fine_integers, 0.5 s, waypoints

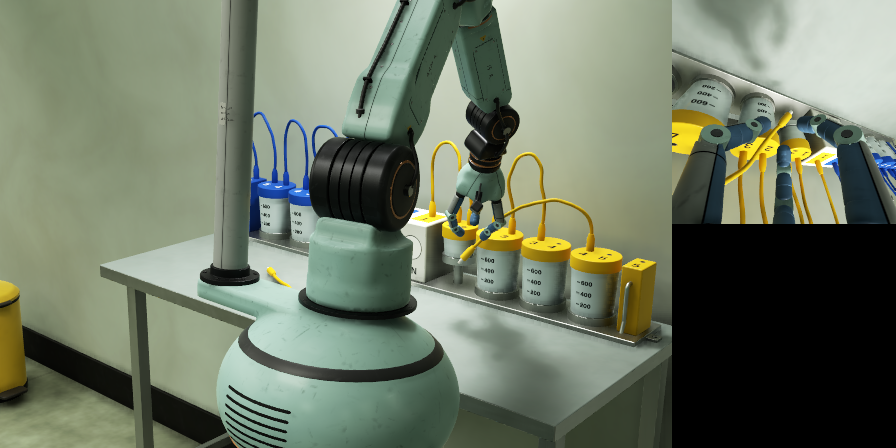R 522 169 178, 26 29 -92, -3 96 29, 35, tips 0 -26 146, 22 13 147, -22 13 147. Base. Camera -970 -803 676, 72 64 -27, 67 -75 0
52194,16921,17783,72,28417,4304,3533,0,-2580,14634,2214,1266,14684,-2237,1264,14679,0,0,0

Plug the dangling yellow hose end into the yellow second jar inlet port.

52710,17304,16907,-636,28239,4892,3522,0,-2541,14601,2212,1252,14689,-2232,1252,14683,-5,10,1
